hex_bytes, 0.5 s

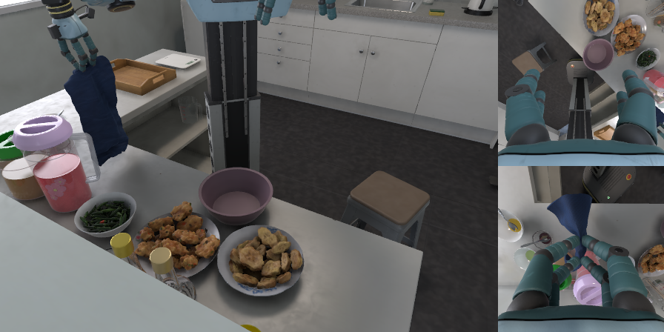R -473 330 939, 7 99 13, 88 0 -48, 0, tips 18 -8 131, 19 7 132, -19 7 132, -19 -9 132. L 87 143 673, 0 100 0, -96 0 -27, 112, tips 19 66 131, 19 -66 131, -19 -66 131, -19 66 131. Camera 678, 0 60 80, 100 1 0

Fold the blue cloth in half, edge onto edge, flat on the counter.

7D29478F9801873821FF5800800800800800800800800800800800800800800800800800800000800800800800800800800800800800800800
